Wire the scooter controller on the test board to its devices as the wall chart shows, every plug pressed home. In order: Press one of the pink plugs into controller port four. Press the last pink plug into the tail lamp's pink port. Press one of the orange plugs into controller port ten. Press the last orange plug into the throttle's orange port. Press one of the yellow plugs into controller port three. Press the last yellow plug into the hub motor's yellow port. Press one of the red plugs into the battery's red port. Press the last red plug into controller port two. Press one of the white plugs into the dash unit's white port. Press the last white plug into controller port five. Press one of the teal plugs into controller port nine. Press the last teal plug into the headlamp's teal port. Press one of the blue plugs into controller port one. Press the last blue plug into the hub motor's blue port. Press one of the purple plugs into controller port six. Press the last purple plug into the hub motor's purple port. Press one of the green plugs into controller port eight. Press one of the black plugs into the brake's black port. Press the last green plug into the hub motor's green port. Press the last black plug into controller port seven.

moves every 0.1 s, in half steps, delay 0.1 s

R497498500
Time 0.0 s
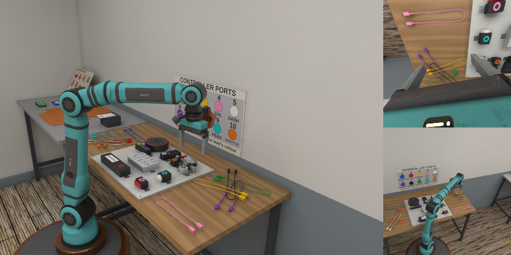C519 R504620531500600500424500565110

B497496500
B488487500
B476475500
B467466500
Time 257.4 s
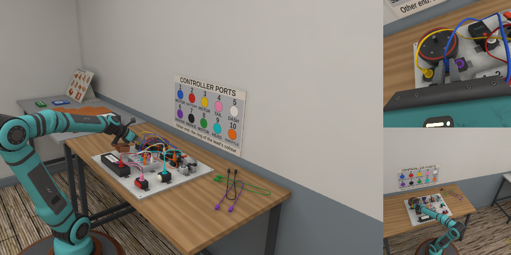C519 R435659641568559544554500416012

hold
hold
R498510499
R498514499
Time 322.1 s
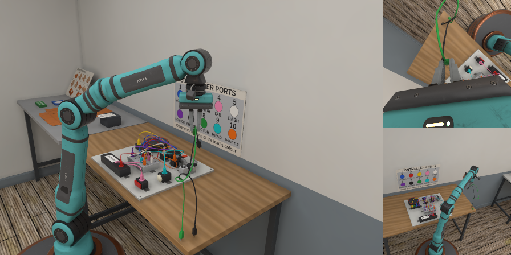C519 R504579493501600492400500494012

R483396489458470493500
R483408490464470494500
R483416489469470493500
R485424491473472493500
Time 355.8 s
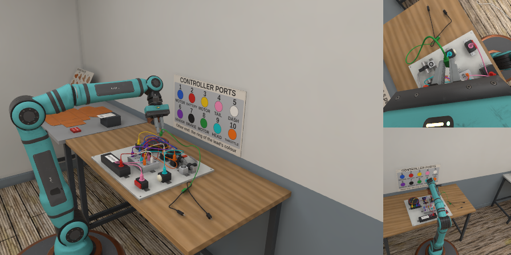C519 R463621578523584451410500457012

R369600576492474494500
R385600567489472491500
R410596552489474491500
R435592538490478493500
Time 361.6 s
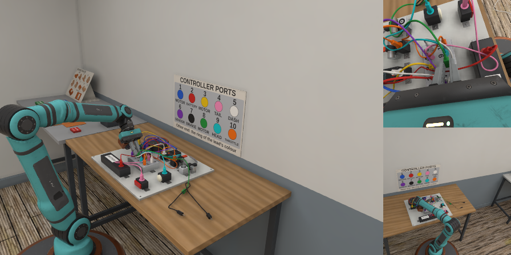C519 R434658596542576451424500435012

hold
hold
hold
R498490499
R498478499502502501500
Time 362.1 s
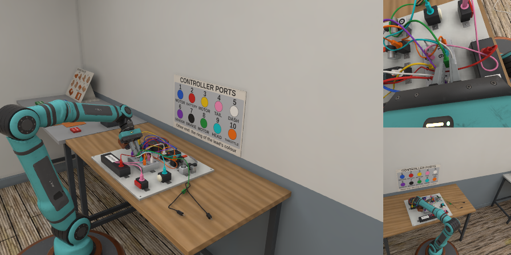C519 R434658596542576451424500436012

R498452499503506503500
R503428497505512504500
R511400493506518505500
R522380489508522506500
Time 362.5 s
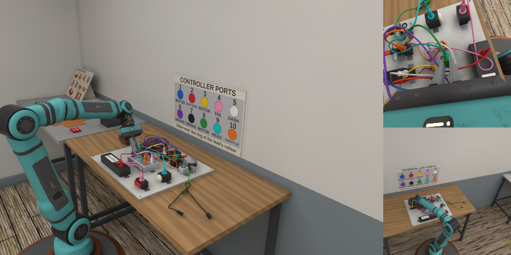C519 R435649596538578451421500439012

R538368486510524507500
R553362481510526507500
R566364477511526505500
R576368472510528504500
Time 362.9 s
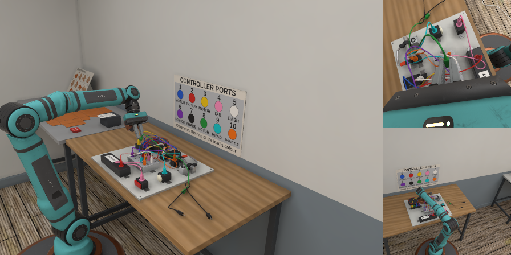C519 R440632594529582451414500448012

R585374468510528503500
R594382464509528505500
R604392459511526505500
R612400455511526505500
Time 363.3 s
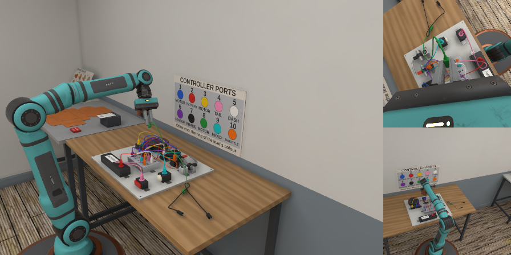C519 R453613590520586452408500461012

R618406452512526503500
R622412451510526502500
R623414449510526501500
R624416450510526501500
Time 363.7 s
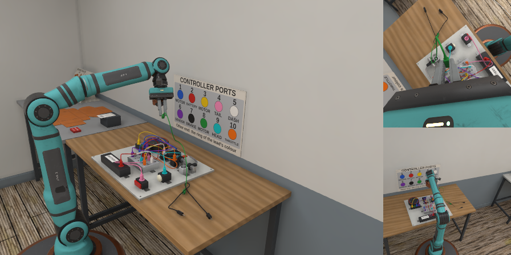C519 R473597583511589457403500476012

R626422451512528501500
R625432451512528501500
R626456451512528500500
R628480451510526499500
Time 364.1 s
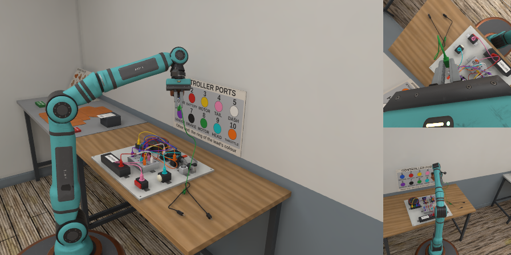C519 R489588577505592461401500488012

R631514453510526501500
R633538454512526501500
R633558458512528500500
R632566457512528498500
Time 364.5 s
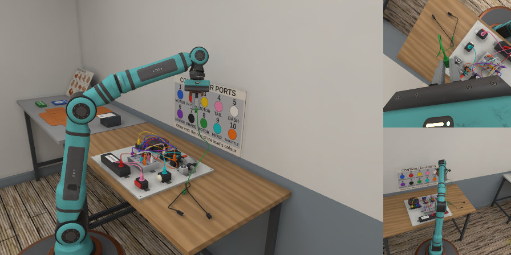C519 R509589570499594467400499502012

R630570459512528498500
R631572457514528497500
R630574459516532496500
R627576460519538493500
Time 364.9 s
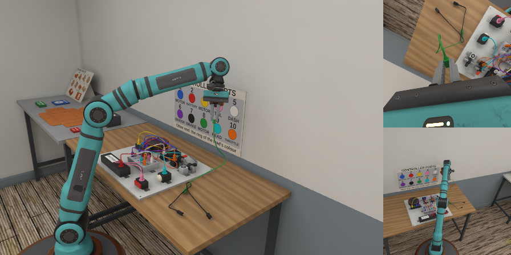C519 R530600564495596474401499517012

R617584465523544491500
R605594468526550489500
R588610475527554487500
R573626483528558483500
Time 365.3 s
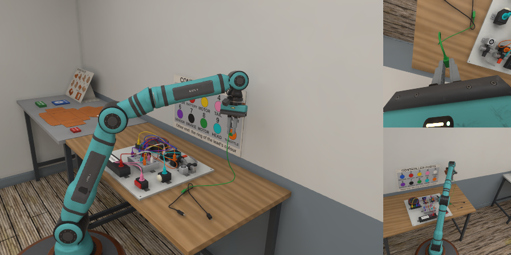C519 R548613559494599487408500539012

R560638487528560480500
R551644492527562478500
R546646493526562475500
R545648495524560473500
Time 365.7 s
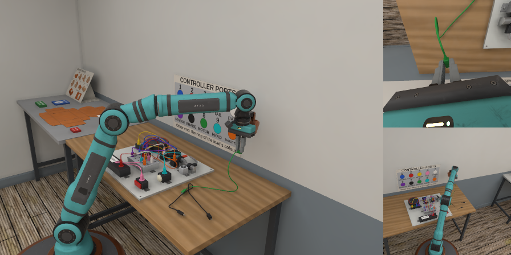C519 R559637556503600503427500569012

R541644494522556474500
R537636495517552475500
R528622496514544478500
R521606497509534482500
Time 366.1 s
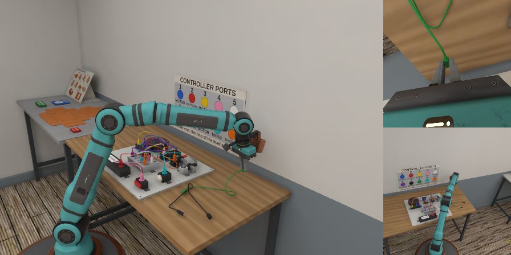C519 R565659556517598510449500586012

R513586498505522487500
R505568498
R500552500
R497538501501502498500
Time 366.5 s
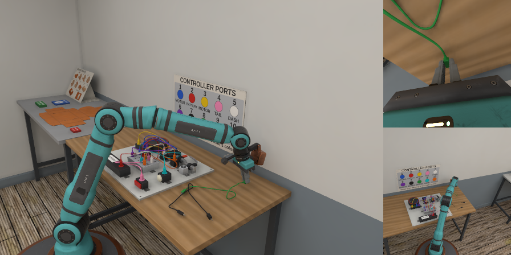C519 R567671555523597511458500591012

R497524501
R498514499
R498506499
hold
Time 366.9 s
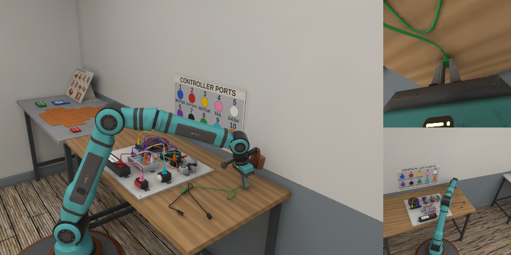C519 R567675555523597511458500591012

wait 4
R496496500
hold
hold
R496496500500500500530
R497496501
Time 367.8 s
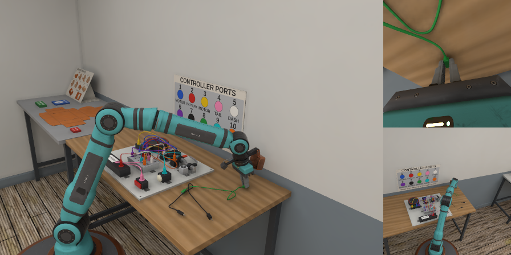C519 R567675555523597511458500591012

hold
hold
hold
hold
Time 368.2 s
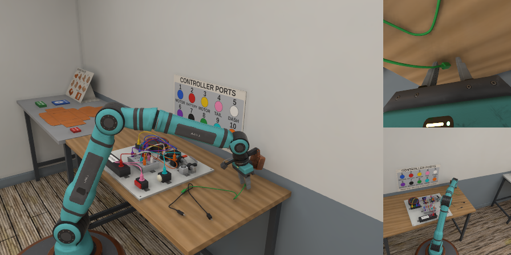C519 R567675555523597511458500591042

R496492498
R495486497
R493474497
R488460497
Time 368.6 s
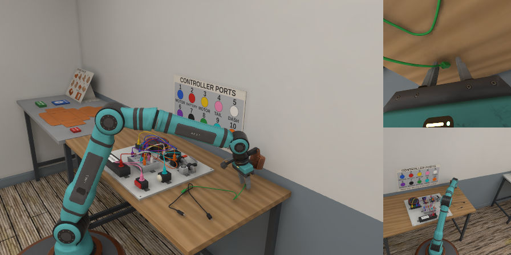C519 R567674555523597511458500591042

R486450496
R483444494
R485446493
R487454494
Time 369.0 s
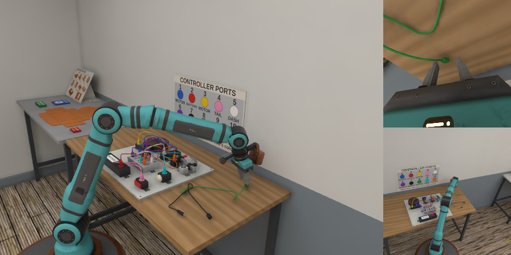C519 R565667555523597511458500591042

R491468496
hold
R496490500
hold
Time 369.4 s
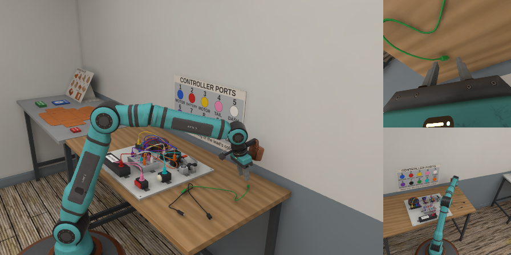C519 R564663554523597511458500591042

hold
hold
hold
R499492497501492498477
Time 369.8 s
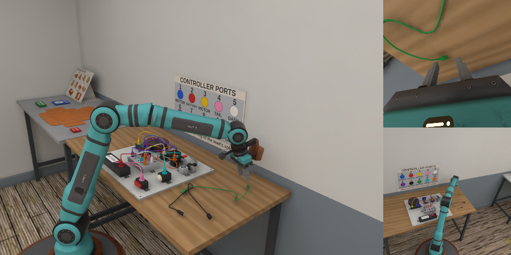C519 R564663554523597511458500591042

R503486495501480498500
R509480491501456498500
R513478487501434498500
R518482485501412498500
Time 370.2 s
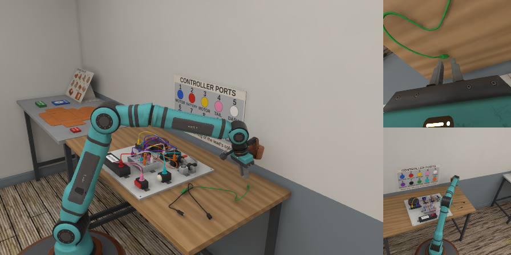C519 R565661553522596514447500585019

R519488484502400497500
R516498485503402497500
R512504489503412497500
R507508493502432499500
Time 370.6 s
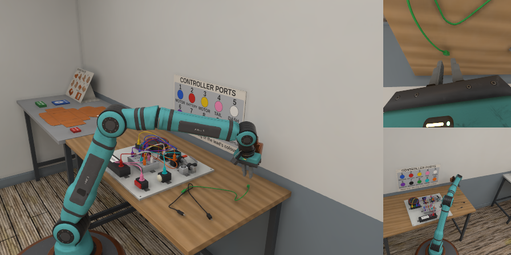C519 R568660551513596525411500545019

R504506494502452499500
hold
R499500498
hold
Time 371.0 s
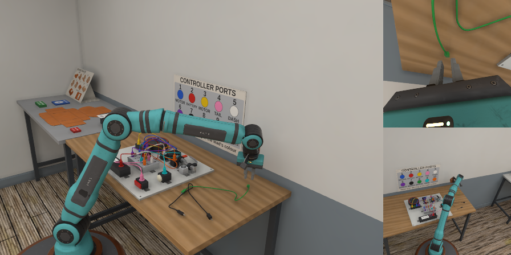C519 R569661550508596527403500526019

hold
hold
R497506503498498501508
R498518507
R499534513498496501500
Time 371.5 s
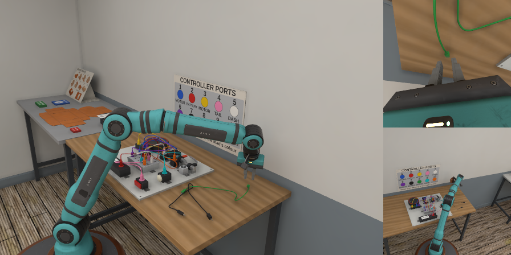C519 R569662550507596527403500525027

R502546516498496500500
R501548514
R501546512
R500534508
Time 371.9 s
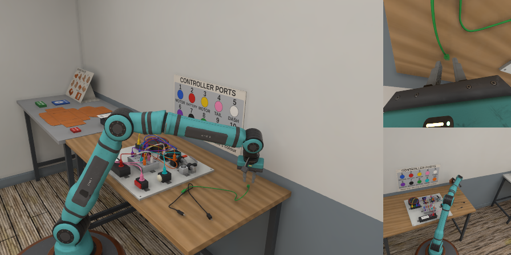C519 R570668552506596526403500523027

R499522506
R499512504
hold
hold
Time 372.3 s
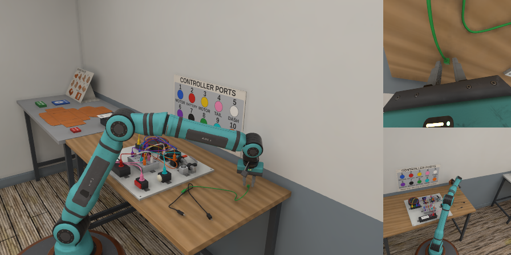C519 R570673554506596526403500523027

hold
hold
R498496500500500500473
hold
hold
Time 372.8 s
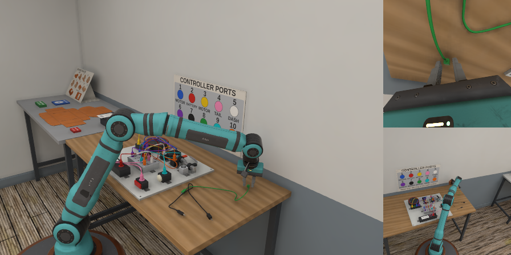C519 R570673554506596526403500523014

hold
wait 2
R496488499
R494474499498498500500
R488448501492492502500
